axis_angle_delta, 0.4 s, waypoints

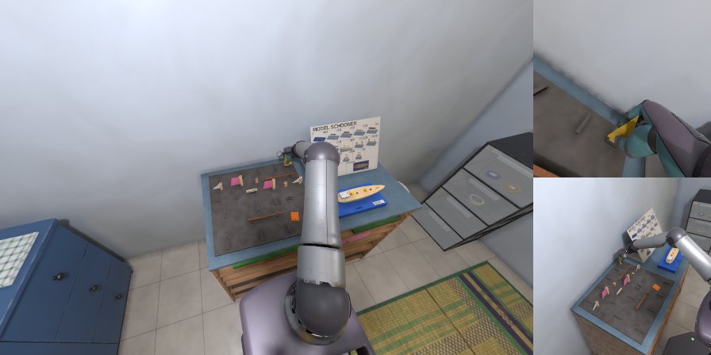R 785 -211 48, 8 0 -100, 100 -3 8, 0, tips 15 41 124, 23 53 125, 6 54 125, -10 40 64, -21 39 58. Base. Head -16 47. Camera 37 131 812, 64 -19 -74, -27 -96 0

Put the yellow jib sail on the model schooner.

position: -2.4 -1.0 3.1; thumb: 0.2 1.3 -0.5; index: -0.1 -0.7 -0.2; middle: -0.1 -0.6 -0.3; ring: 0.0 0.0 -0.5; little: 0.0 0.0 -0.4
